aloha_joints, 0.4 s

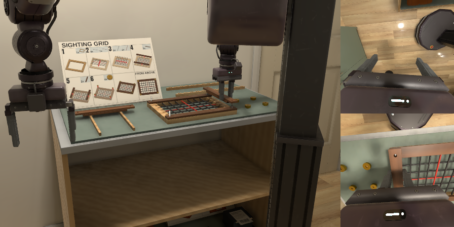R joints 53 114 -115 126 -31 -17 140, 135 -439 67, 0 0 -100, 79 62 0, 29. L joints 106 59 -128 103 -65 3 -111, 450 329 161, 0 0 -100, -88 -47 0, 110. Torso joints 830. Base. Camera -15 939 463, 26 -91 -32, -96 -27 0
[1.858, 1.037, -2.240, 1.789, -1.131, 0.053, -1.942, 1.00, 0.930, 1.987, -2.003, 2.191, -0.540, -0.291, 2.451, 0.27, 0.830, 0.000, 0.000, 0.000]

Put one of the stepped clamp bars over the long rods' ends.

[1.858, 1.037, -2.240, 1.790, -1.131, 0.053, -1.941, 1.00, 0.926, 1.949, -2.029, 2.162, -0.505, -0.298, 2.452, 0.00, 0.830, 0.000, 0.000, 0.000]
